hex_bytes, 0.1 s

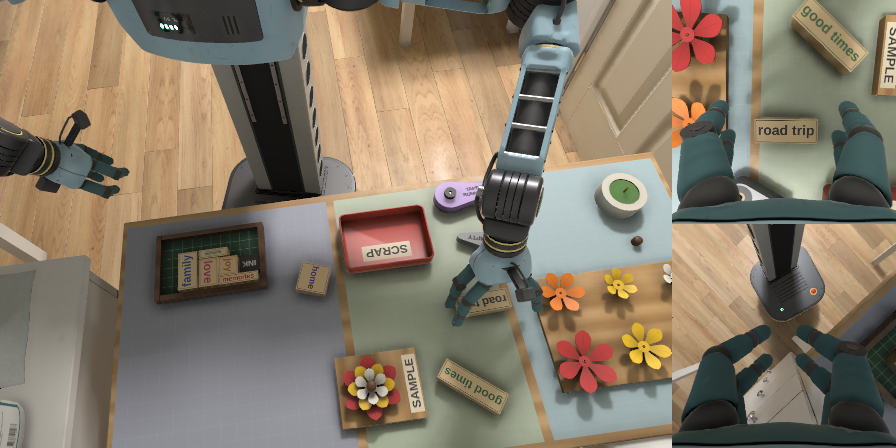R -452 732 471, 25 91 34, 81 0 -59, 26, tips 19 -21 131, 19 21 131, -19 21 131, -19 -21 131. L 220 768 227, 6 92 -38, -99 0 -17, 112, tips 19 65 132, 19 -66 131, -19 -66 131, -19 65 131. Base. Camera 825, -4 90 44, 100 5 0

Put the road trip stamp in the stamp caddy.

800800800800800800C4C8008008008008008008008008008008008007FE8137FF7F37FC81A000800800800800800800800800800800800800800800800
